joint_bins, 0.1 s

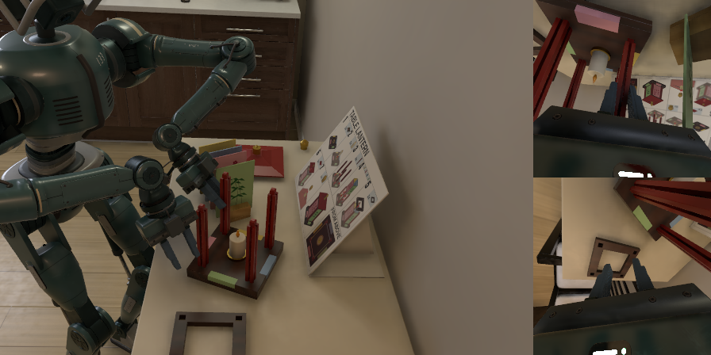R joints 91 43 -98 109 -112 71 -83, 505 -147 158, 38 6 -93, 39 89 22, 36. L joints 96 23 -118 124 -143 86 -59, 453 81 136, 71 9 -70, -13 99 0, 19. Torso joints 414. Base. Camera 981 -742 895, -37 73 -57, 88 48 5

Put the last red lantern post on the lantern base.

128 128 128 128 128 128 128 84 127 128 127 128 127 128 129 0 128 128 128 128
